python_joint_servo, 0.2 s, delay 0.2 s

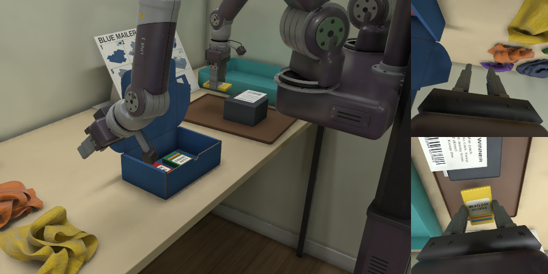R joints 3 53 25 63 0 38 -14, 553 -217 115, 1 -1 -100, -19 98 -1, 57. L joints 56 35 37 99 -63 -43 10, 412 458 165, 74 0 -68, 0 100 0, 36. Torso joints 871. Base. Camera -250 973 586, 52 -74 -43, -80 -59 4
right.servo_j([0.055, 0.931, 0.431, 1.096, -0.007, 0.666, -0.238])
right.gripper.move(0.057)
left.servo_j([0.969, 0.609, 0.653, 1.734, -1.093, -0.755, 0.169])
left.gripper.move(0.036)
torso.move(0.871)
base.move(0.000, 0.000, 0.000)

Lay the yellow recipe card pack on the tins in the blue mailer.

right.servo_j([-0.169, 0.707, 0.581, 1.362, 0.000, 0.486, 0.077])
right.gripper.move(0.047)
left.servo_j([0.968, 0.610, 0.652, 1.733, -1.092, -0.754, 0.170])
